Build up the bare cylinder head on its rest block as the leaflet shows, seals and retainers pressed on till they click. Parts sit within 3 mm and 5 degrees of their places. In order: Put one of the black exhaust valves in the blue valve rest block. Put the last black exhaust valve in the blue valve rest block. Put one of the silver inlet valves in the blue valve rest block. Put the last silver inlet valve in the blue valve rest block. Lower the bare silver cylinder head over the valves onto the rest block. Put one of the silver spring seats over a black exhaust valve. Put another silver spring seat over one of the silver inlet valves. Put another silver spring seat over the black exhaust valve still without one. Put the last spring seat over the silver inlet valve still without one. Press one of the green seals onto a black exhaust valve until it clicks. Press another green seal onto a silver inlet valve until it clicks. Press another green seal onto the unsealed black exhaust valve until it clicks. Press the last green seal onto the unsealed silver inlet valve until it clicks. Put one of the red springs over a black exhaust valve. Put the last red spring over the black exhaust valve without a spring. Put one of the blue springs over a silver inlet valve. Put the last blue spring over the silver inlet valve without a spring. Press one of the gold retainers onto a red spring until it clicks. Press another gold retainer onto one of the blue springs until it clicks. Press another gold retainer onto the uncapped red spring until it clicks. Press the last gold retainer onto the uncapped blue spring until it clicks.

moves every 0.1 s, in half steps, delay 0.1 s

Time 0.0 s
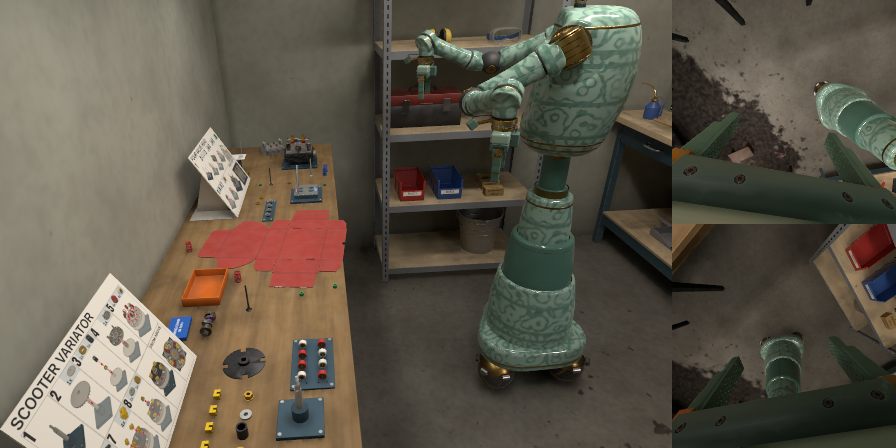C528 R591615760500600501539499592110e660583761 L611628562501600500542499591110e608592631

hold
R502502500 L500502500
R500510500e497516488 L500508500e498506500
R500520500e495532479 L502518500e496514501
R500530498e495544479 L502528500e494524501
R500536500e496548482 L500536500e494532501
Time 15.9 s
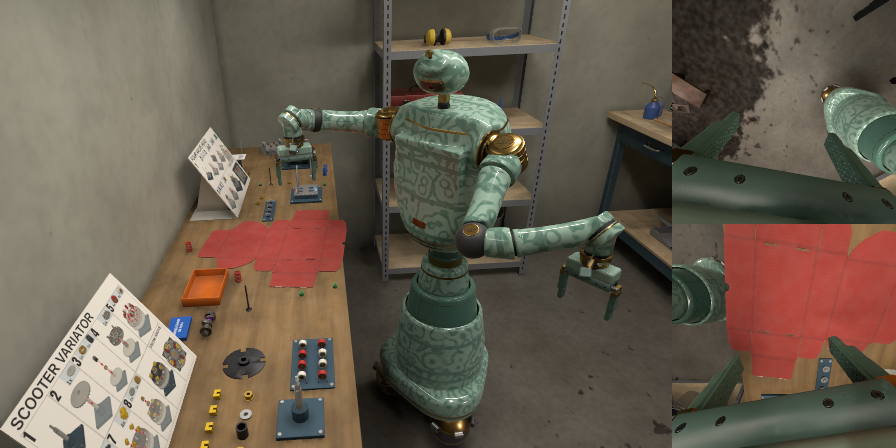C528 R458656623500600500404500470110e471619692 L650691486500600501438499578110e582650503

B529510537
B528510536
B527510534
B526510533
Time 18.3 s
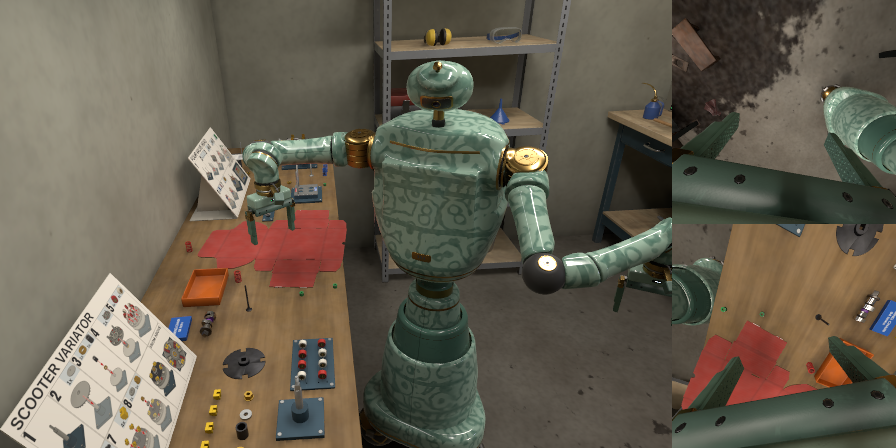C528 R449656532500600500422500437110e436619600 L679691475500600501413499549110e609650466

hold
hold
R491510497500498500460
R480522492500496500460
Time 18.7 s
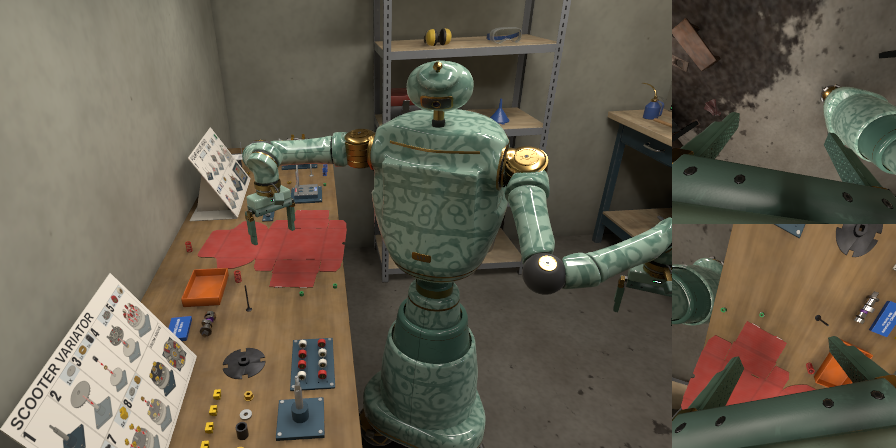C528 R449656532500600500422500437108e436619600 L679691475500600501413499549110e609650466

R463538484500492500460
R451552478500490500464
R444562476500488500500
R439564473498488501500
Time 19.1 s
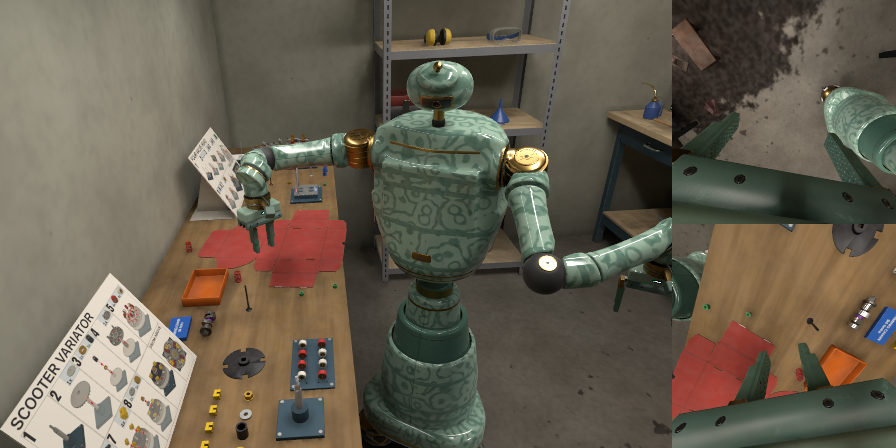C528 R441665528500600501426501432034e436623599 L679691475500600501413499549110e609650466

R441562475499488503500
R444558476499488503500
R456546481499490503500
R470532486498494501500
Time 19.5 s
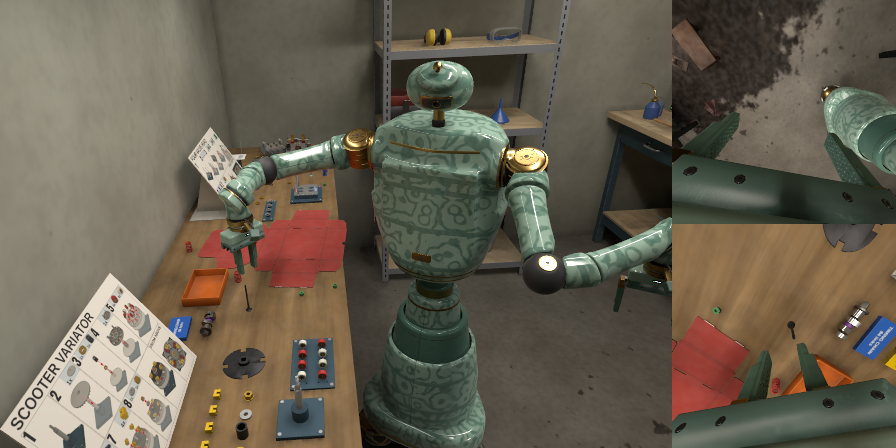C528 R429678523501600501433501426034e437630594 L679691475500600501413499549110e609650466

R486516494
hold
hold
hold
hold
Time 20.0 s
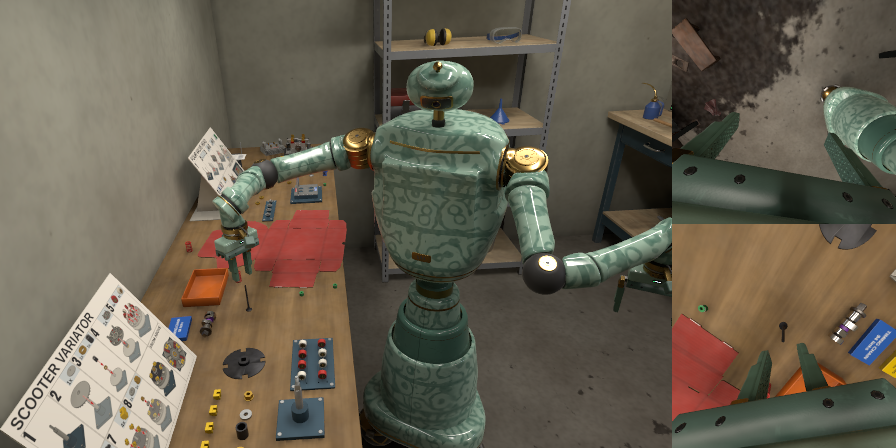C528 R426681522500600500434500425034e438632593 L679691475500600501413499549110e609650466

R502514499500500500492
R504530499
R504538499
R502538499
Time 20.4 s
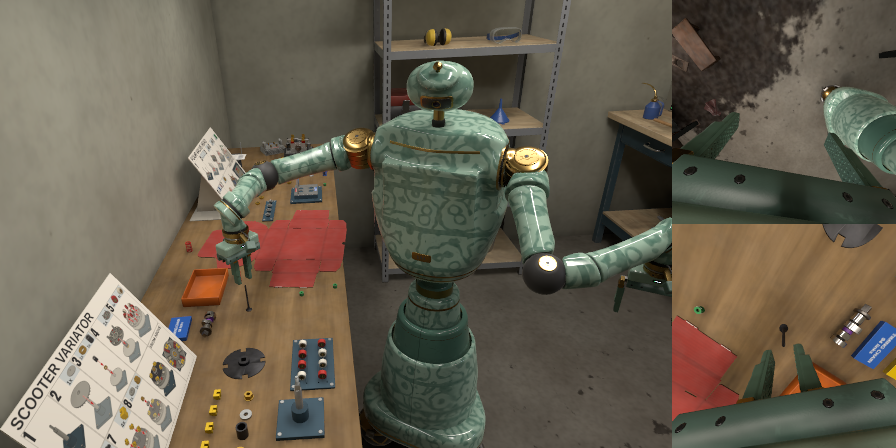C528 R427685521500600500434500425026e438634593 L679691475500600501413499549110e609650466

R502538499
R502532499
R501518502
hold
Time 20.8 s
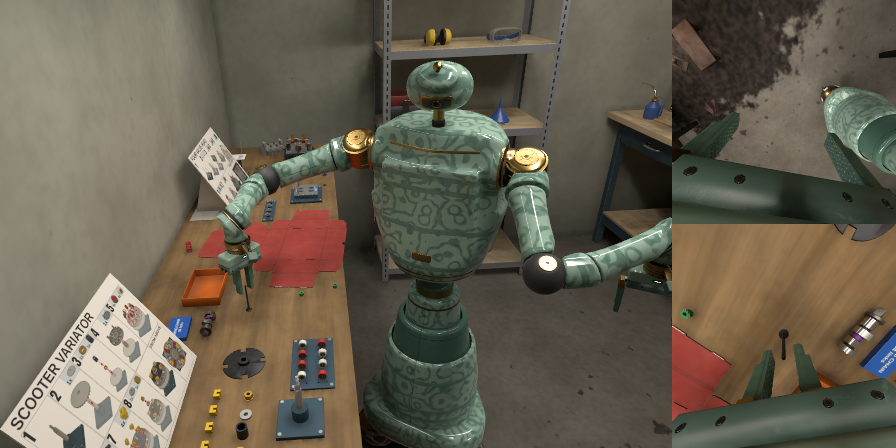C528 R427692521501600500434501425026e439637592 L679691475500600501413499549110e609650466

hold
hold
R500500500501500502474
hold
hold
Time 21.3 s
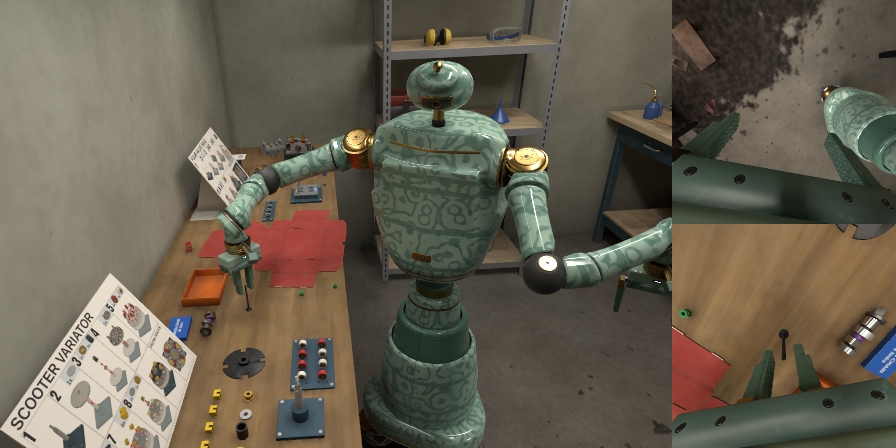C528 R427692522500600500434500425021e439637593 L679691475500600501413499549110e609650466

hold
R502490499
R502478499
R501466502
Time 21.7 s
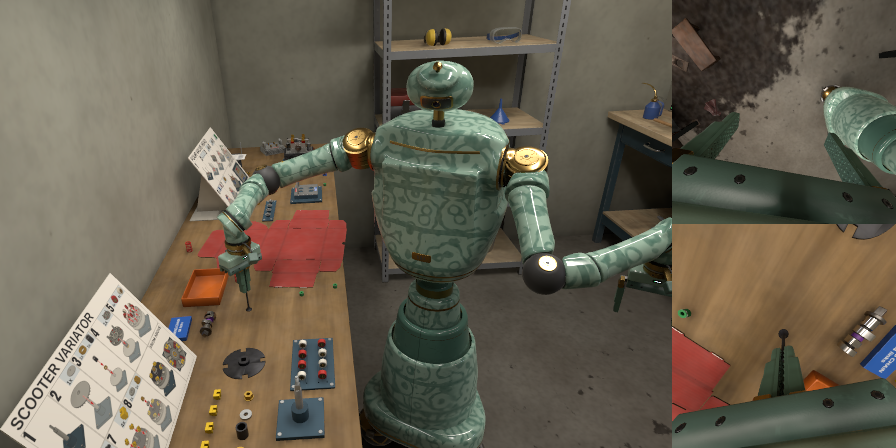C528 R427691521500600500434500425004e439637592 L679691475500600501413499549110e609650466

R501462502
R501470502
R500486500
hold
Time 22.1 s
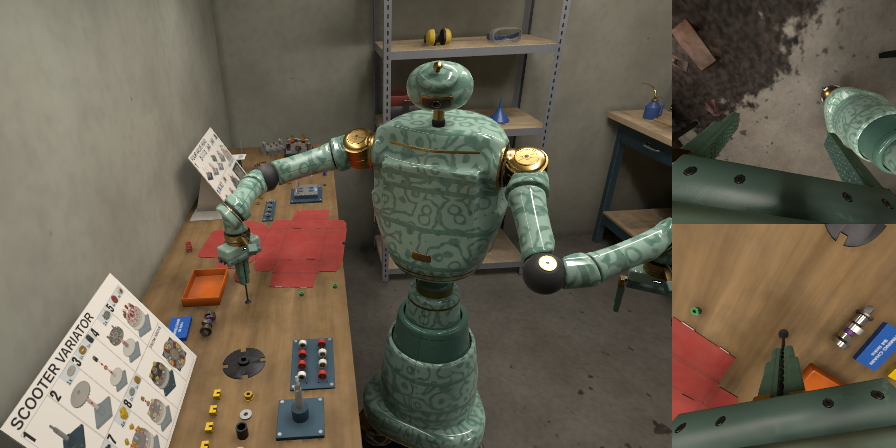C528 R427685521500600500434500425004e438634593 L679691475500600501413499549110e609650466

hold
hold
R502482508500504500500
R507464515499510498500
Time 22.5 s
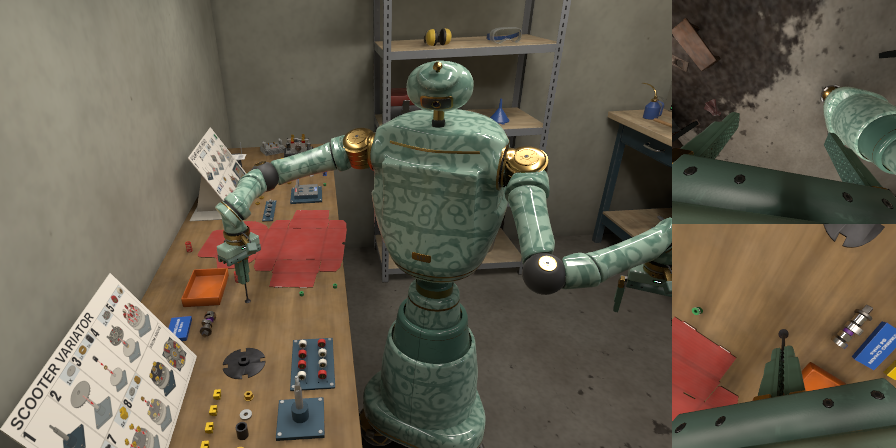C528 R427685521500600500434500425004e438634592 L679691475500600501413499549110e609650466

R514448529499518498500
R520442544500528500500
R523438551500534500500
R526438555501536497500
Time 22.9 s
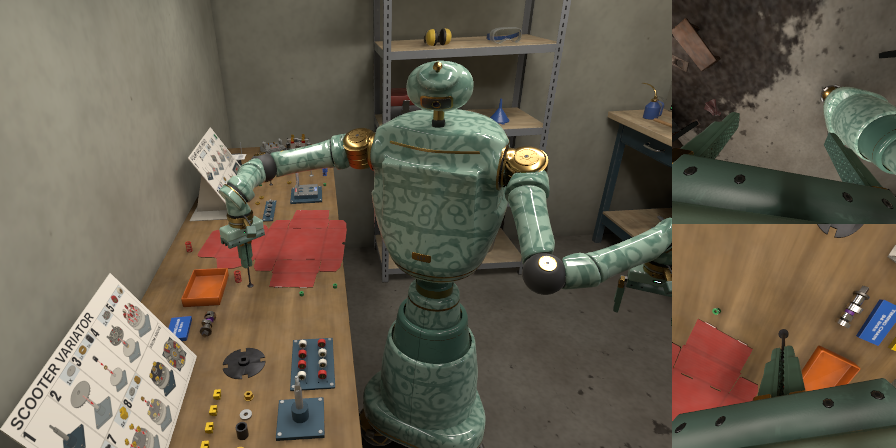C528 R430674528499600500423499436004e437629598 L679691475500600501413499549110e609650466

R524438555501536497500
R524438555501536497500
R523440553501536497500
R523442551501534497500
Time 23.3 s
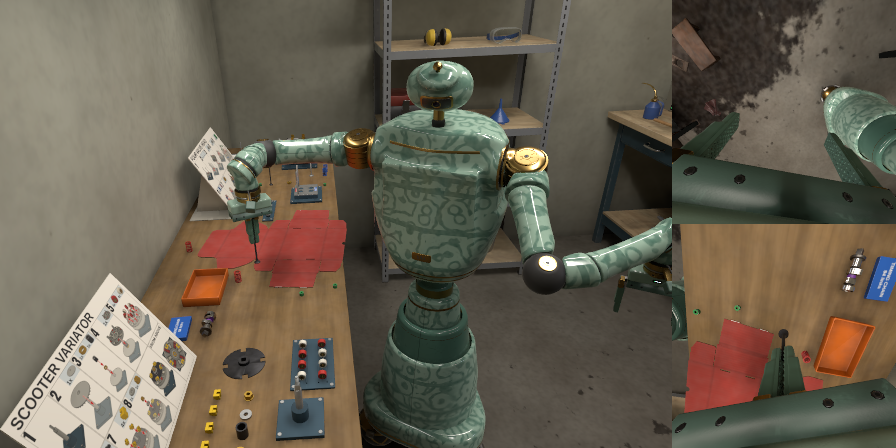C528 R435661539500600499409499458004e437621609 L679691475500600501413499549110e609650466

R519452540502528499500
R513468527502518499500
R507484515502510499500
hold
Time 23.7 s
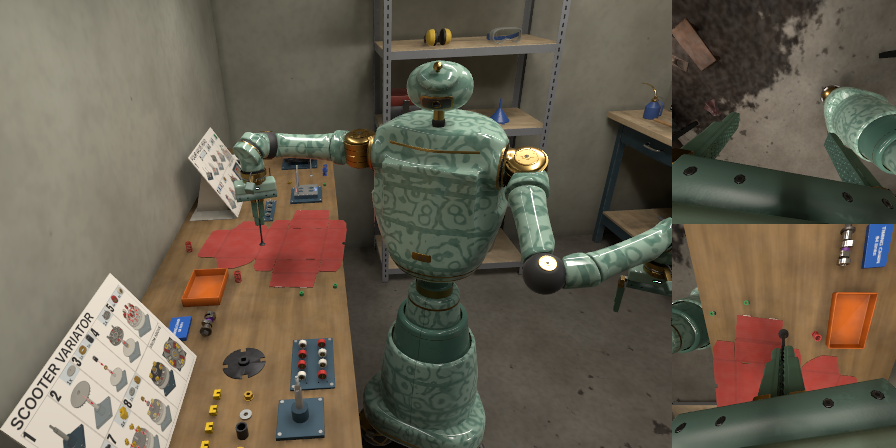C528 R438652547499600500403500475004e439616616 L679691475500600501413499549110e609650466

hold
hold
B499499500
B496498499
B492495498
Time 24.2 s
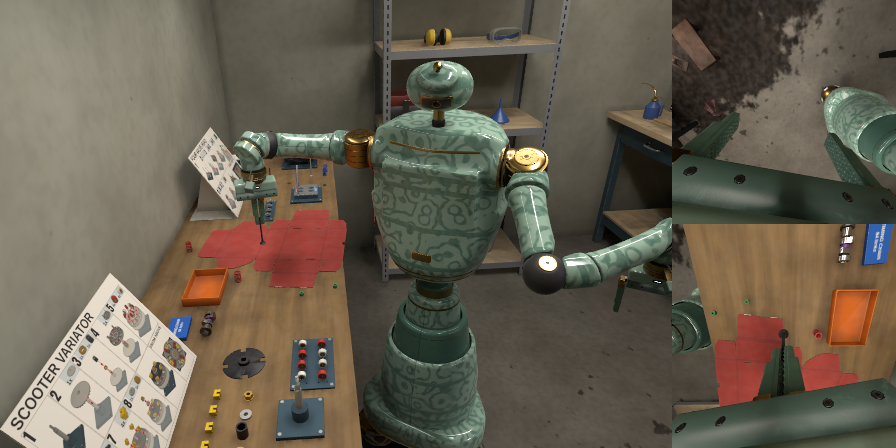C528 R438652547500600500403500475004e439616616 L679691475500600501413499549110e609650466

B487492497
B482489496
B477487495
B473485495
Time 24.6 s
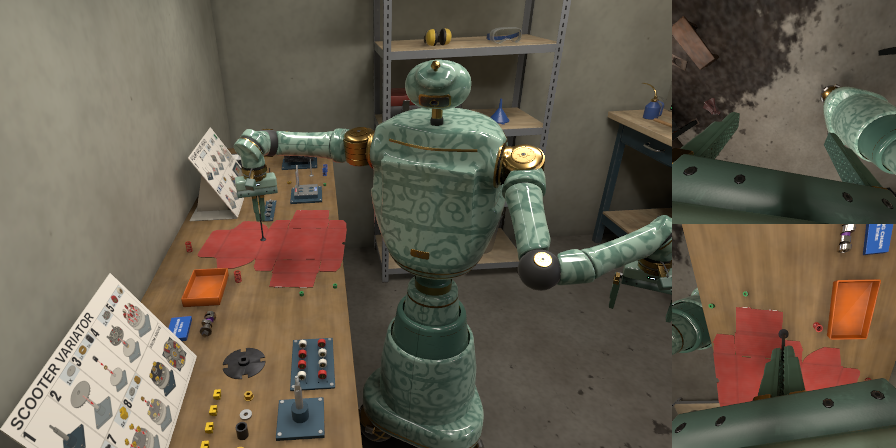C528 R438652554500600501403500476004e439616623 L678691480500600501414499550110e608650472

B469482494
B466480493
B462478491
B459476491
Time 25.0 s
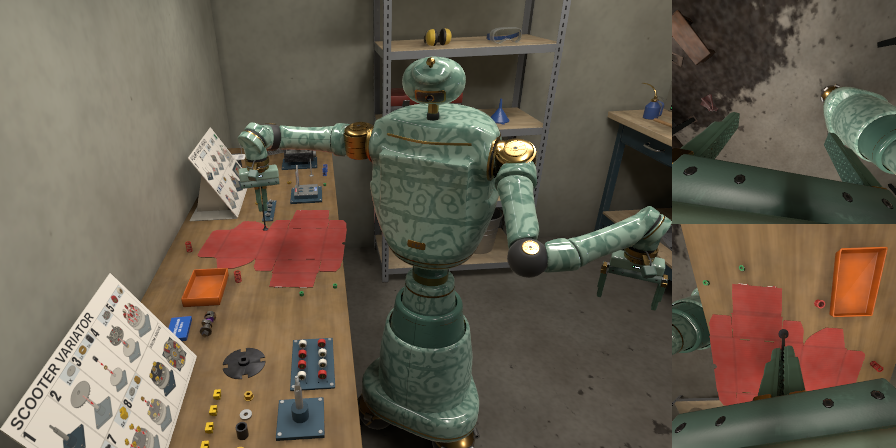C528 R438652571500600500402500478004e440616640 L676691493500600501414499552110e606650486

B455475490
B453473490
B451472490
B449470489
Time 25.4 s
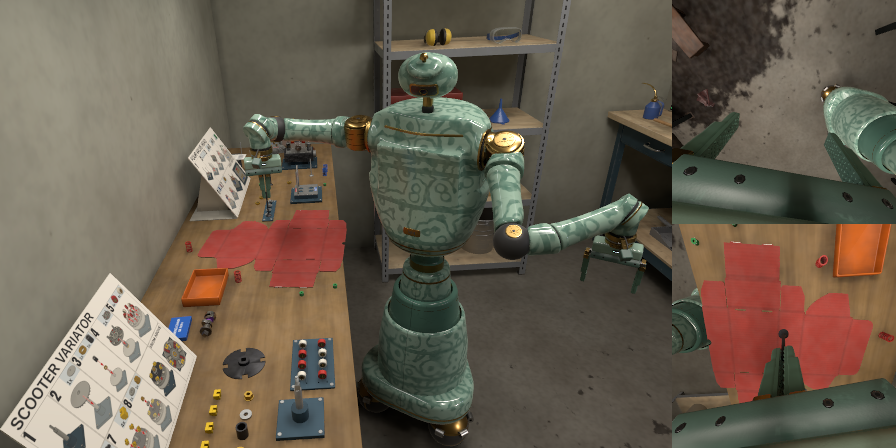C528 R437652596500600500402500481004e441616665 L674691512500600501416499554110e604650506

B449471489
B447470488
R502498499 B446469488
B446469488
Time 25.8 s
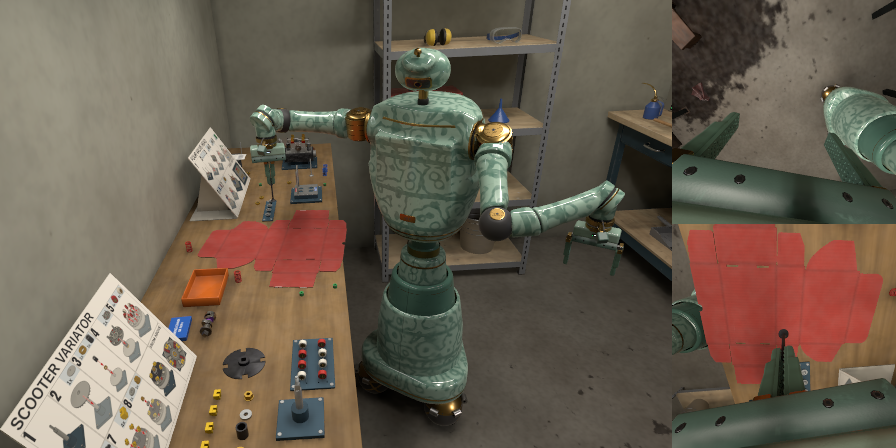C528 R438652629500600500401500484004e445616703 L671691536500600501418499557110e601650537

B447469489
B447470489
B448471489
B449471489
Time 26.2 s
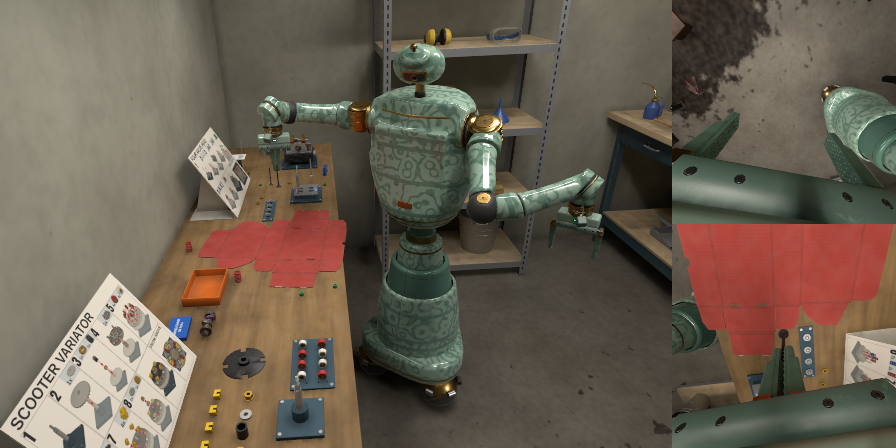C528 R440652660500600500401500488004e450616733 L670691559500600501420499560110e600650562

B452472490
B454473490
B457475491
B460477491
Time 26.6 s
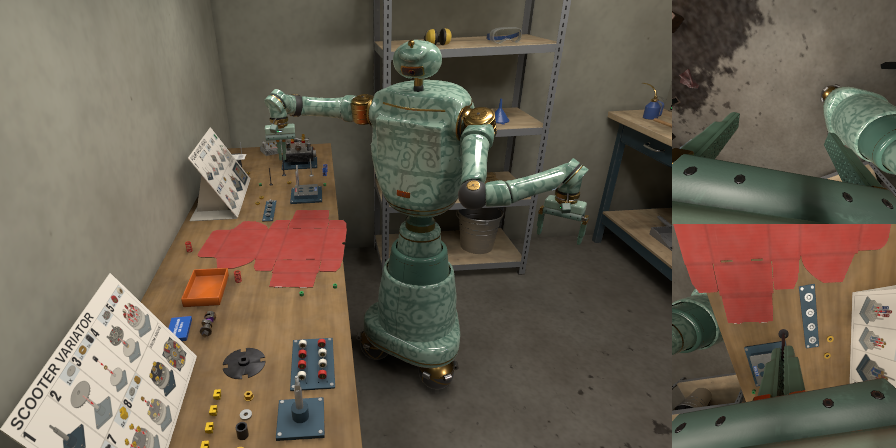C528 R443652688500600500400500491004e454616759 L669691580500600501422499562110e599650584

B463479492
B466481493
B469482494
B474485494
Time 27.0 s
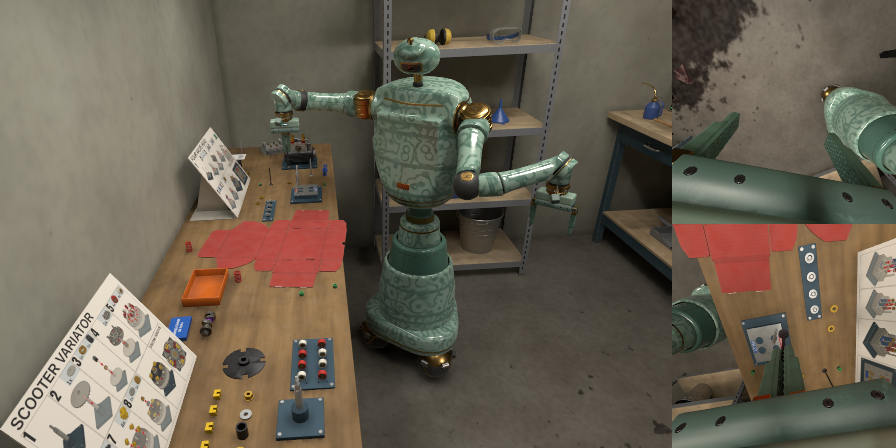C528 R445652706500600500400500493004e457616774 L669691594500600501423499564110e599650597

B479487495
B483490496
B488493497
B492496498
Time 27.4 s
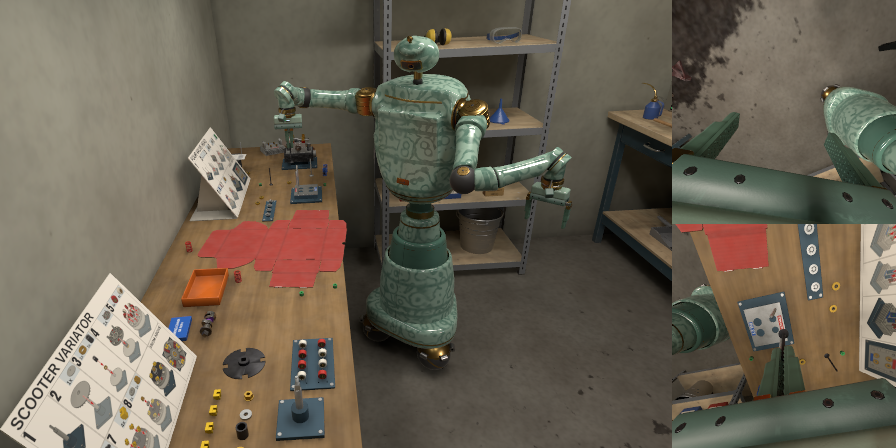C528 R447652719500600500400500494004e460616787 L669691603500600501424499565110e599650607

hold
hold
hold
hold
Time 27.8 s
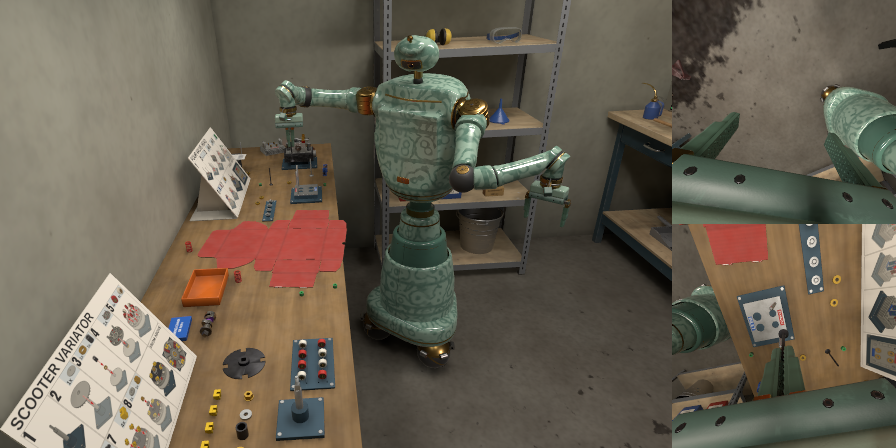C528 R447652721500600500400500495004e461616789 L670691605500600501424499565110e599650610

hold
R513490495
R524490489500502500500
R531520485
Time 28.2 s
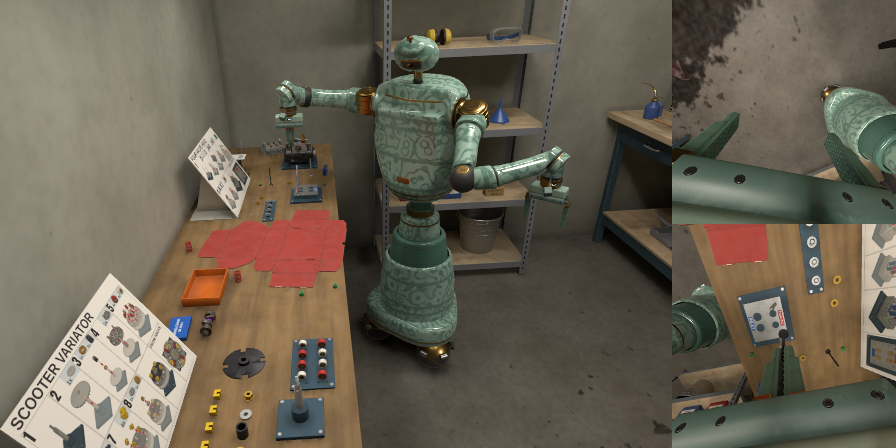C528 R448652721500600500400500495004e461616789 L669691605500600501424499565110e599650610

R531558485499502498500
R520580491
R507584496
R502588499
